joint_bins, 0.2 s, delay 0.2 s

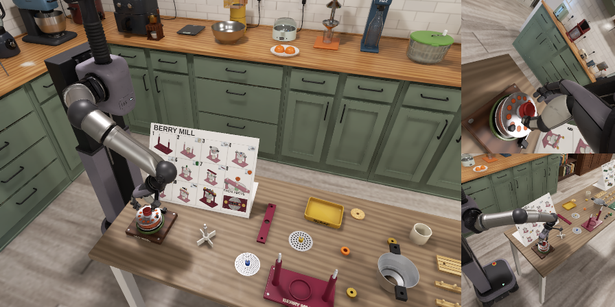R joints 115 37 26 71 129 93 -3, 453 -333 108, 0 0 -100, -97 -23 0, 40, tips 13 13 104, 20 66 105, 5 66 105, -8 34 55. Torso joints 808. Base. Camera 1037 -806 921, -36 68 -64, 89 46 -1

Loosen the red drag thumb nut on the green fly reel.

124 142 131 118 161 121 180 130 128 128 128 128 128 128 128 128 128 128 128 128 128 128 128 128
